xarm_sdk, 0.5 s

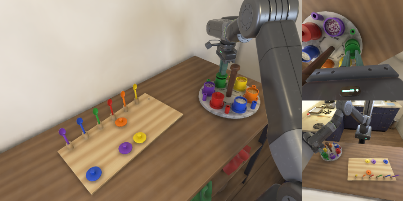R 642 -394 102, 0 0 -100, 90 -43 0, 14. Base. Camera 99 313 631, 68 -36 -64, -52 -85 -7
arm.set_servo_cartesian([641.6, -394.2, 101.8, -179.8, 0.3, 64.4])
arm.set_gripper_position(110)
base.move(0.0, 0.0, 0.0)

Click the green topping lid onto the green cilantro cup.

arm.set_servo_cartesian([641.2, -392.2, 101.7, -179.8, 0.3, 64.4])
arm.set_gripper_position(0)
base.move(-0.1, 0.0, 0.0)
